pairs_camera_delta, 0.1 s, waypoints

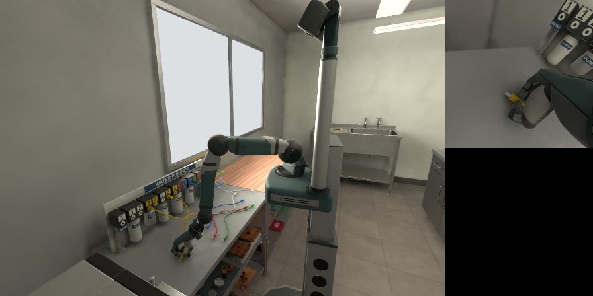R -197 537 1022, 0 100 2, -99 0 16, 3, tips 18 33 104, 19 59 105, 6 44 72. Base. Camera 768, -4 -97 -25

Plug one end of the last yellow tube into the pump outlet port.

position x=+1 y=+7 z=+2 rotation rx=-0.1 ry=+0.2 rz=+0.0 grip=+8 thumb thumb_x=+0 thumb_y=-4 thumb_z=+1 index index_x=-1 index_y=+5 index_z=+2 middle middle_x=-1 middle_y=+0 middle_z=+2 | base forward=+0 left=+0 turn_left=+0.0
